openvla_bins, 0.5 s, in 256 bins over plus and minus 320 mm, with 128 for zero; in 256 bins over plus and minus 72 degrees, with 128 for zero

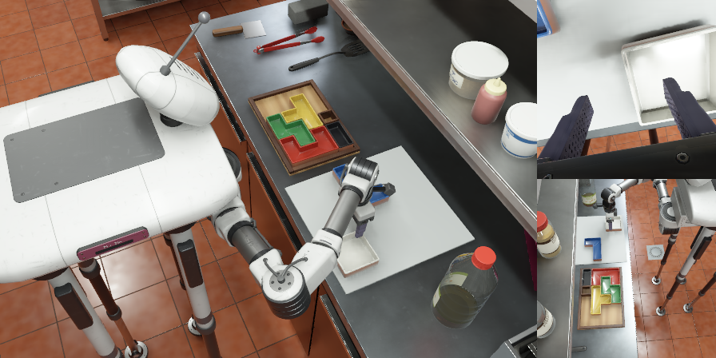R 229 119 1498, 1 61 80, 40 73 -56, 69. Base. Camera 1352, -1 -61 -79

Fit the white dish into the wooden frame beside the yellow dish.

133 146 121 128 128 128 159 128 128 128
